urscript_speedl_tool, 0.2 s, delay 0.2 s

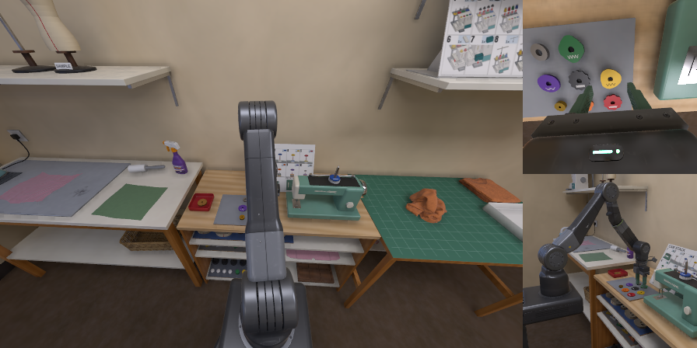R 38 706 650, 0 100 -1, 100 0 -5, 63. Base. Camera 777, 0 62 79, 100 0 0

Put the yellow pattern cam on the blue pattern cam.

speedl(in_tool([-0.001, 0.000, 0.010, 0.00, 0.00, 0.00]), a=5)
rq_move(108)
set_base([0.000, 0.000, 0.00])
